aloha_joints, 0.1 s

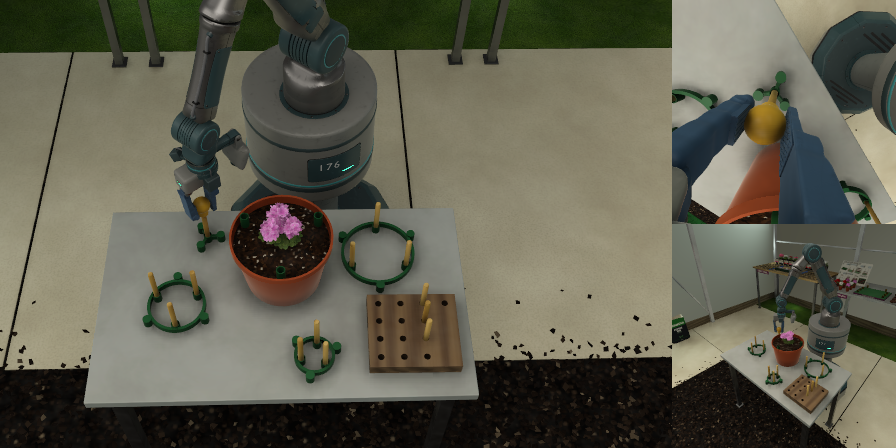R joints 61 23 131 0 26 -76, 224 -348 127, 0 0 -100, -26 97 0, 34. Torso joints 28. Base. Camera 1368 -579 1657, -52 25 -82, 41 91 2
[1.066, 0.406, 2.281, 0.008, 0.455, -1.333, 0.38, 0.028, 0.000, 0.000, 0.000]

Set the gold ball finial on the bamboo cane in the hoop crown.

[1.064, 0.435, 2.285, 0.006, 0.419, -1.330, 0.00, 0.028, 0.000, 0.000, 0.000]
